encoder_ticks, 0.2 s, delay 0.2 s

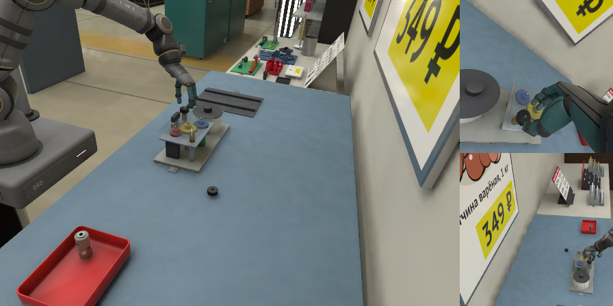R joints -40 23 15 94 -47 67 103, 413 300 138, 0 0 -100, 88 -47 0, 33, tips 10 16 104, 19 62 105, 3 61 106. Torso joints 533. Base. Camera 759 -486 528, -20 81 -55, 95 29 9
1589,2306,2224,3122,1509,2809,3224,33,10,16,104,19,62,105,3,61,106,533,0,0,2048

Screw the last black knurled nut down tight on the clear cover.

1697,2268,2180,3142,1525,2726,3099,38,12,14,104,18,64,105,3,65,105,533,0,0,2048
